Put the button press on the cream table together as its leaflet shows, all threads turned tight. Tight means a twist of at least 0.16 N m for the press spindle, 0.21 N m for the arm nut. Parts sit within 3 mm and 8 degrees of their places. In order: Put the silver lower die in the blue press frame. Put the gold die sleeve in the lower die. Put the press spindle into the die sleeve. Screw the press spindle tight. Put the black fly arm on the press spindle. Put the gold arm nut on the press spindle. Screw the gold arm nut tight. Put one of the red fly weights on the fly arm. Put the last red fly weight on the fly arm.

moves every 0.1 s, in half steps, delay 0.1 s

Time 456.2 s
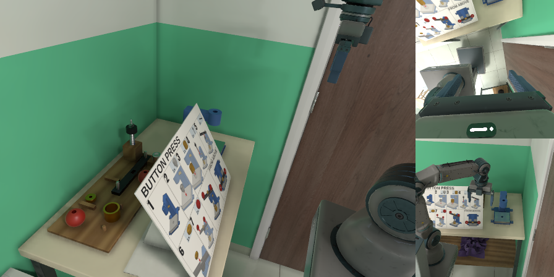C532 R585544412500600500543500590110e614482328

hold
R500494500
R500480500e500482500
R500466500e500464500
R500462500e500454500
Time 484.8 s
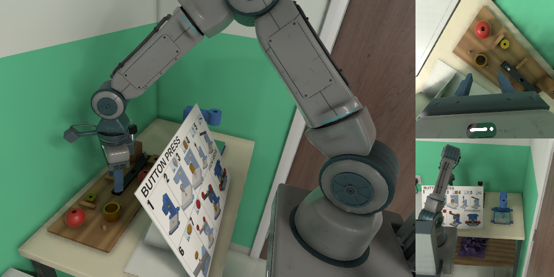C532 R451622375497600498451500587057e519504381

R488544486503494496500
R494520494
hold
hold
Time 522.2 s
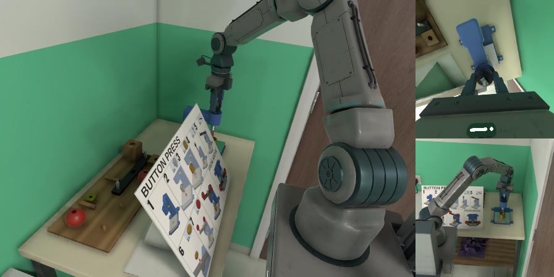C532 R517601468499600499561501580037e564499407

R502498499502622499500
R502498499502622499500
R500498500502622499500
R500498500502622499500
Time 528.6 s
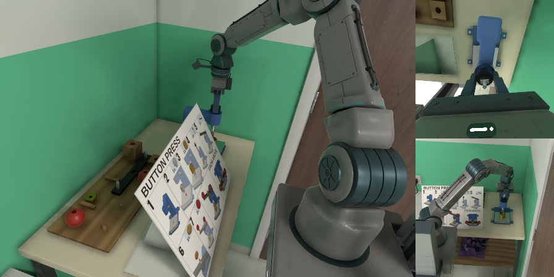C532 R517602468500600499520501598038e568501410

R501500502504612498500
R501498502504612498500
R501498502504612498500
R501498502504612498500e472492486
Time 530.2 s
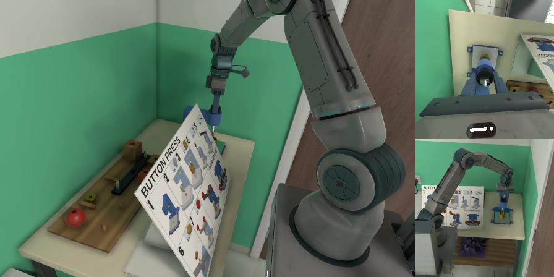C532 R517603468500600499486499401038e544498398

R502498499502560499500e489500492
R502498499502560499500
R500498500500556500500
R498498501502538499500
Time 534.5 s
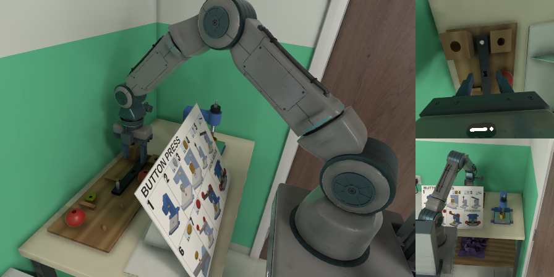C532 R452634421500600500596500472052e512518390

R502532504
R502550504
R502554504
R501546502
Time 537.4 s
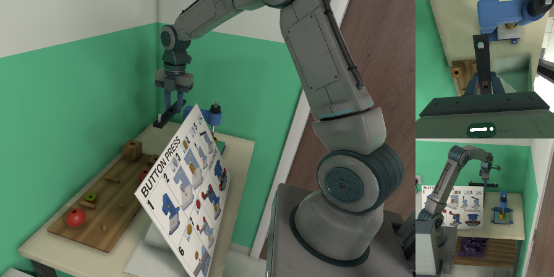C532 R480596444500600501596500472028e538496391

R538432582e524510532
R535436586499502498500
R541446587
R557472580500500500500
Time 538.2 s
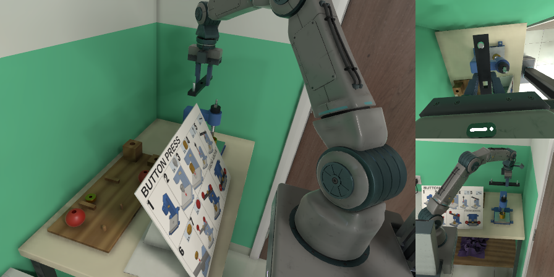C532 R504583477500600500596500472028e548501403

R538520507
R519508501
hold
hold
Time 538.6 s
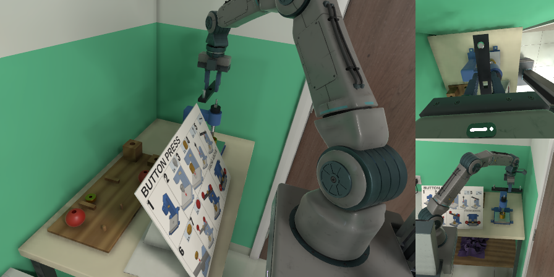C532 R511588478500600501596500472028e552501405

hold
R499496498498500501500
hold
R500496500
hold
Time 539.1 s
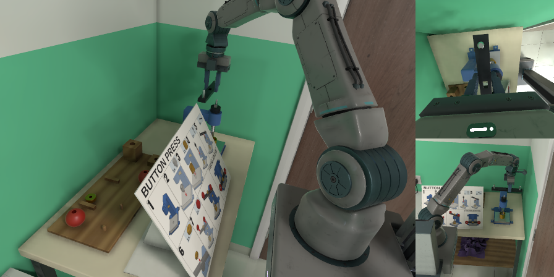C532 R511588478500600500596500472028e552501405

R504496498
R509496491
R516498482
R526500472
R531504469
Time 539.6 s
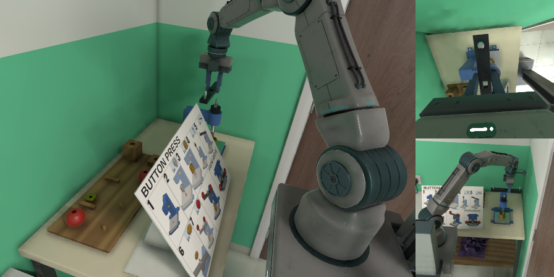C532 R513588476500600500596500472028e553499404

R525504475
R515506485
R505508493
R503508496
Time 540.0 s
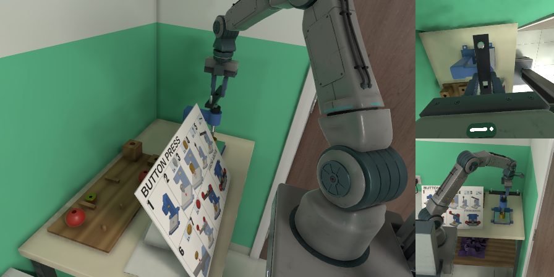C532 R517590472500600500596500472028e555496400

R502508499
R500508500
R500514500
R499518498
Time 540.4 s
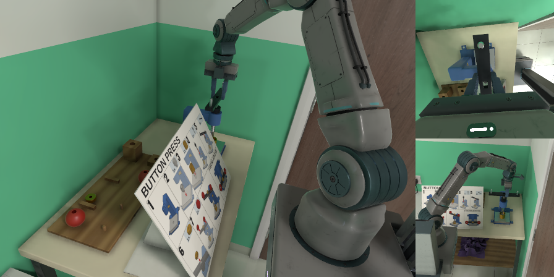C532 R518592472500600500596500472028e555496401

R499516498
R499512498
R502516499
R501520497e504508511
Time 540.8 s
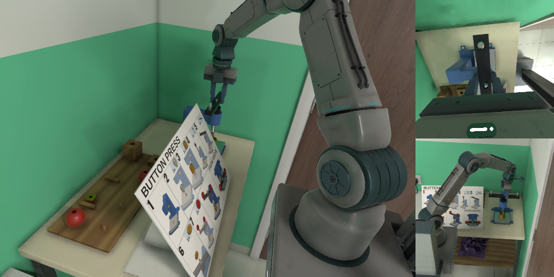C532 R518596472500600500596500472028e554497402

R499518498
hold
hold
R499504498500500500514
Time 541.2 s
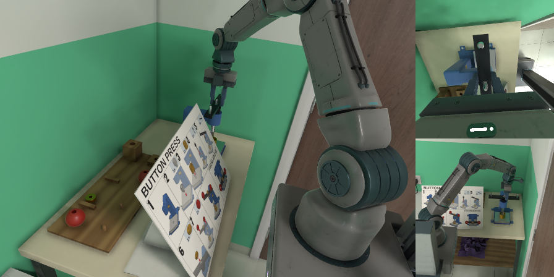C532 R518599472500600501596500472028e555498403

hold
hold
hold
hold
hold
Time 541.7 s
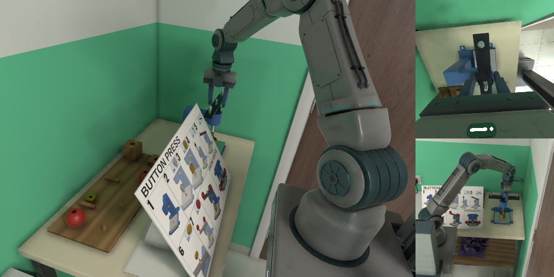C532 R518600472500600501596500472042e555498403

R500478500500500500503
R499456498499496498500
R498430492500474500500
R495420478498448501500
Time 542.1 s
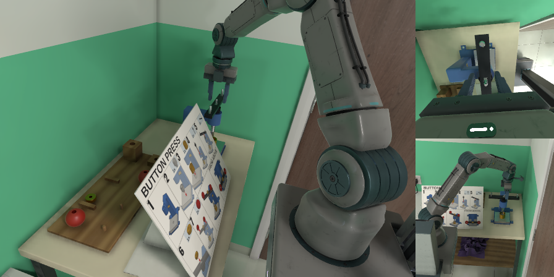C532 R518594472500600500597500475045e555497402

R488422452500428500500
R475436425499422498500
R464456405499426498500
R461470398497434499500
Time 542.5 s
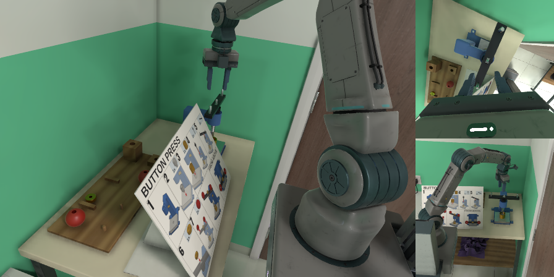C532 R514579460500600501597500524045e559489393

R453482401497436499500
R441488404500434500500e503480460
R431496408500432500500e498486471
R431498410499432498500
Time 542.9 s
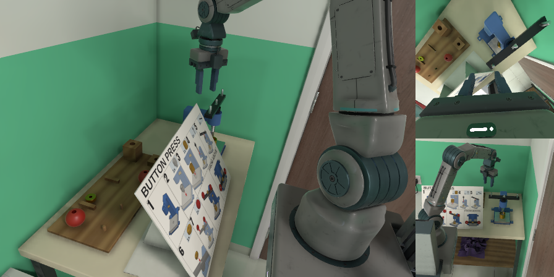C532 R505576442500600501579500561045e561483382

R425500413497432499500
R422502415497432499500
R421506418498432501500
R419510421500432500500
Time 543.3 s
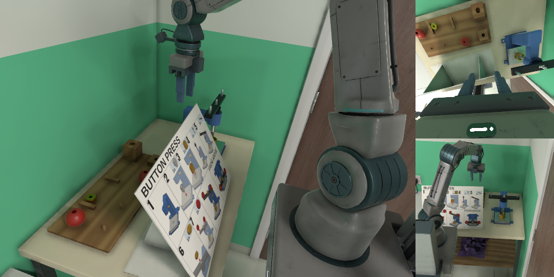C532 R488576422500600500535500594045e558482378

R418518424500430500500
R415528428500430500500
R416542434500430500500
R418552442500432500500e442542536
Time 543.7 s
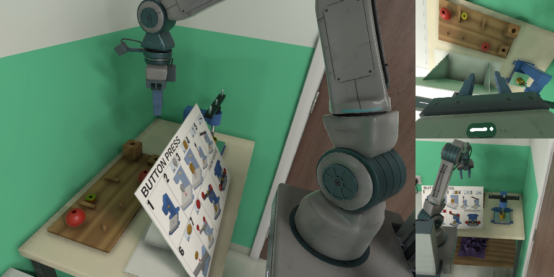C532 R474579408500600500492500600045e550485380

R421564447500434500500
R422570453498438501500
R427576458498440501500
R430582463500442500500
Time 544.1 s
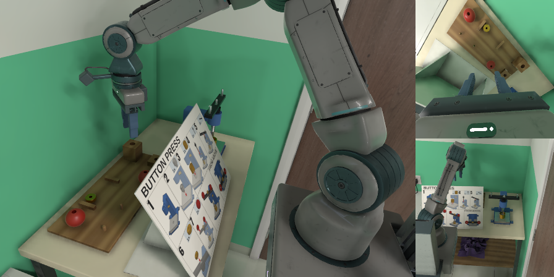C532 R455593395500600500443500582045e537495387

R433586468500444500500
R433588473500446500500
R436592475501448502500
R440594478501450502500
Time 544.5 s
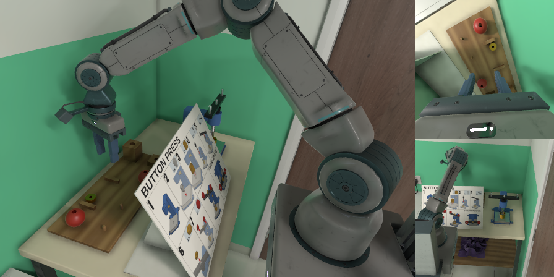C532 R443609389501600500418501557045e521509392

R445590482500454500500
R449582487500458500500e449582507
R463562491501470502500
R477540495501482502500
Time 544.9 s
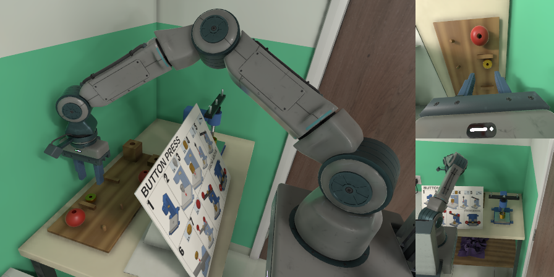C532 R431629385501600500403501523045e509527393

R490518499501492502500
hold
hold
R501498502500500500500
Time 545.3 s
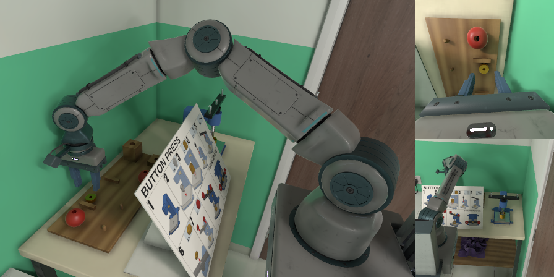C532 R429633384500600500402500518045e506532393

hold
hold
hold
R502514499
R502530499
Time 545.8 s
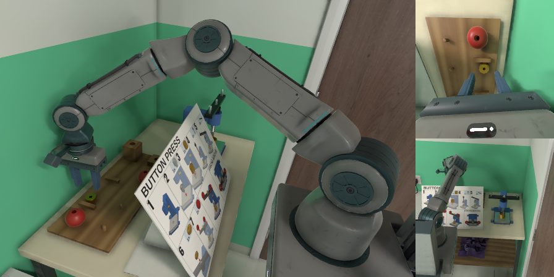C532 R429633385500600500402500518045e506532393

R504546498
R502550499
R502544499
R500530500
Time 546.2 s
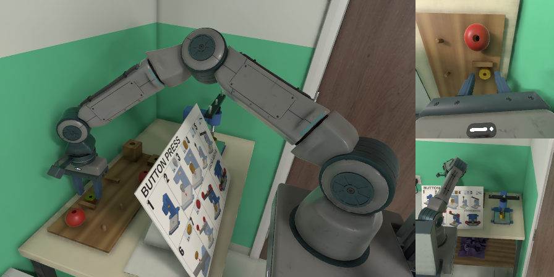C532 R429642384500600500402500518045e504536393

R501514502
hold
R500502500
hold
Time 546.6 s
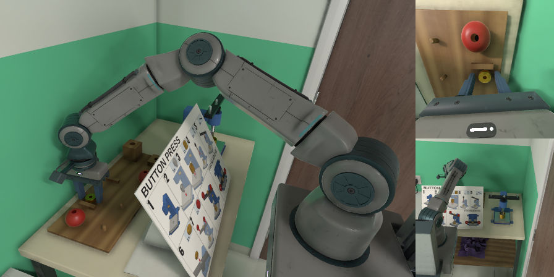C532 R429645384500600500402500518045e503538393

R500500500500500500460
R500498500500500500460
R500498500500500500471
hold
R500496500
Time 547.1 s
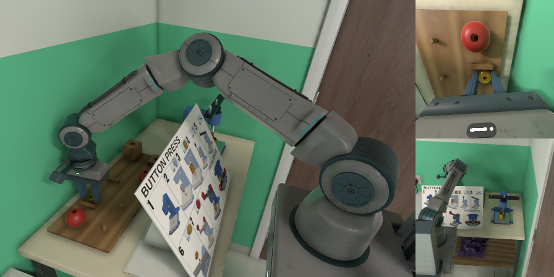C532 R429645384500600500402500518029e503538393

R500480500
R504456503500498500500
R513428511500496500500
R526408522500494500500
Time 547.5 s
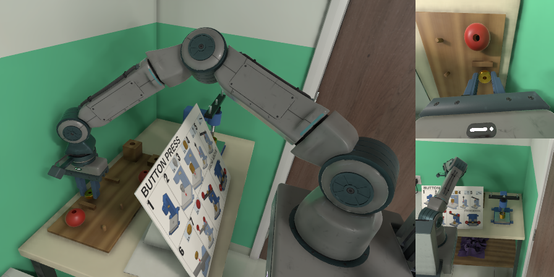C532 R429641384500600500402500517029e504536393

R537400530500494500500e555434522
R545402537499492498500
R551408543499492498500
R553412547499492498500
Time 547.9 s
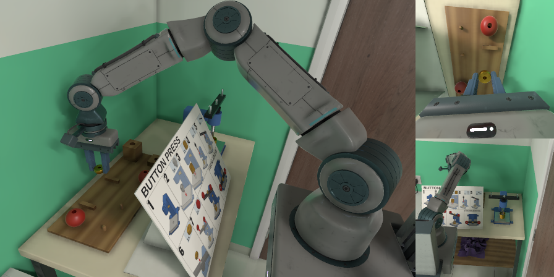C532 R437619391500600500401500512029e514523397

R556414549500492500500
R559416550500492500500
R562418551499492498500
R560420552499492498500
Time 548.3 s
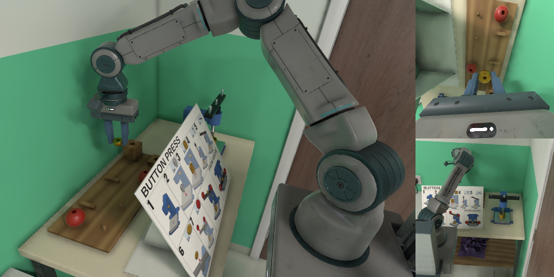C532 R447604400499600501400499507029e529510400

R562422555499490498500e571462509
R565424556499490498500
R567428557499490498500
R568432558500490500500
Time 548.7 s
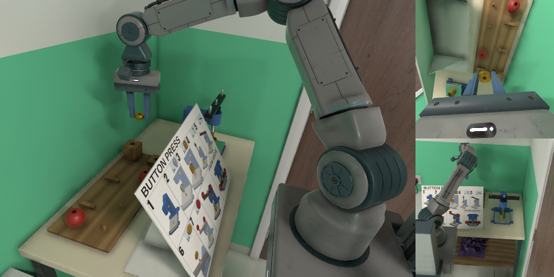C532 R460588412500600500400500500029e543501401

R570438562500488500500
R574446565499486498500
R577456570499484498500
R578468572499482498500e562494509
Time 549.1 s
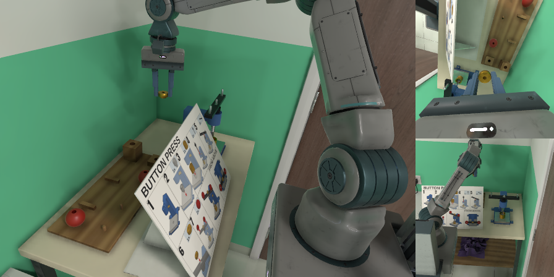C532 R476574426500600500401500490029e557495400

R581486574500478500500e561502517
R582504576500476500500
R580524575499474498500
R578538572499474498500
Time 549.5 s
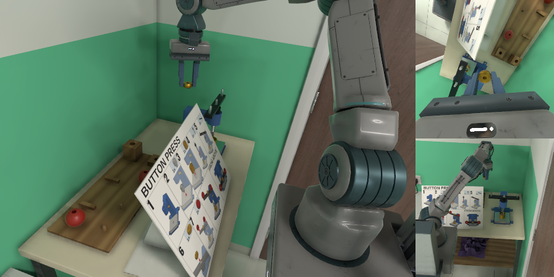C532 R493572442499600500403500474029e569495403

R576544573500474500500
R575542571500472500500
R571538568500472500500
R566534562500472500500e541532530
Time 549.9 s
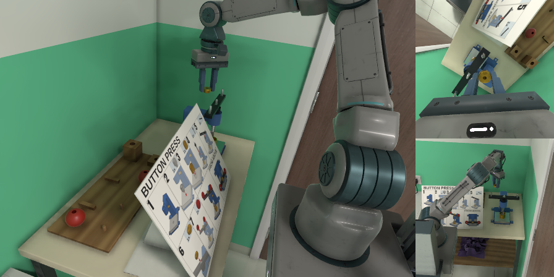C532 R508580457500600500410500455029e579500409

R551524547500478500500e533528523
R532514530502486499500e521518514
R514506513502492499500e507508505
hold
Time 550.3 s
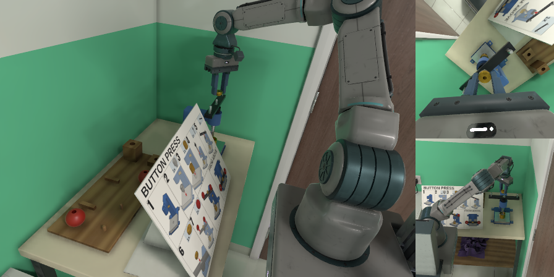C532 R518585466500600500417500444029e586505414

hold
R500498500
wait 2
R497508506
R494518510
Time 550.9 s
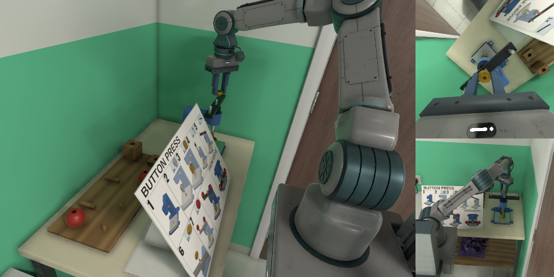C532 R518585466500600500418500443029e586506414

R495522512
R498518508
R499514503
R498512501
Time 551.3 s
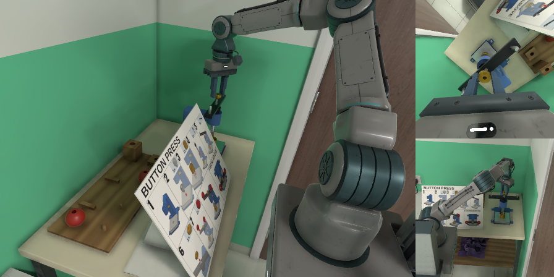C532 R517589468500600500418500443029e585508416

R499510498
R499512498
R500518500
R500520500
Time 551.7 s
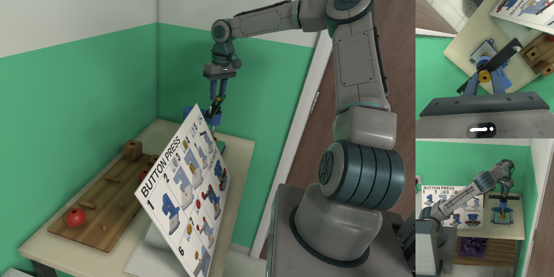C532 R517592468500600500418500443029e585509417

R500514500
hold
hold
R500506500500546500500
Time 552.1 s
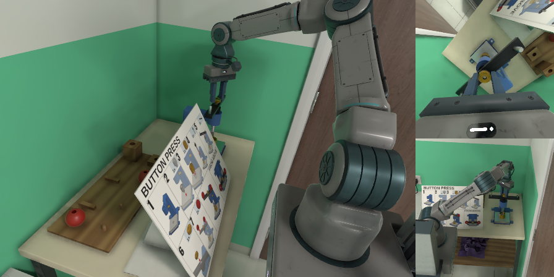C532 R517593468500600500418500443029e585510417

R500506500500592500500
R500504500500616500500
R502504499502618499500e475478484
R502504499502618499500
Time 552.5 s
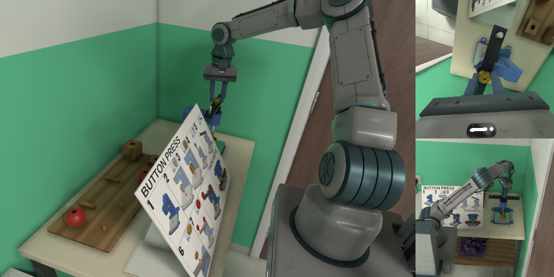C532 R517594468500600500400500501029e581506415

R502504499503618501500
R502502499502618499500
R500502500500616500500
R500502500500616500500
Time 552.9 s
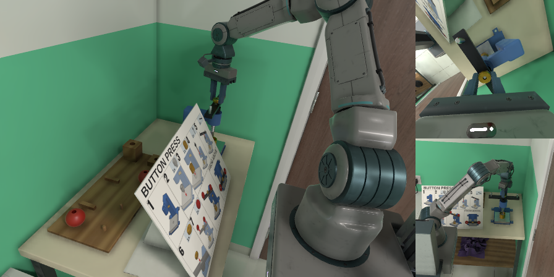C532 R517594468500600500426500567029e576502411

R499500498501618502500
R500500500503618501500e474486482
R500500500503616501500
R502498499503616501500
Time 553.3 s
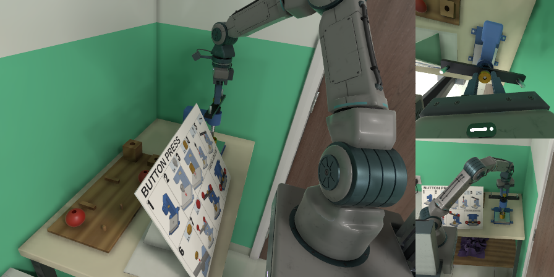C532 R517594468500600500510500600028e569498407

R500498500502616499500
R500498500502616499500
R502498499503616501500
R502496499503616501500e478492485
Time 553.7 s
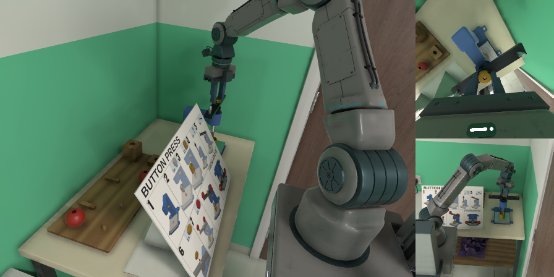C532 R517594468500600500580500560028e563496403

R502496499502616499500
R502496499500616500500
R502496499502616499500
R502496499502616499500
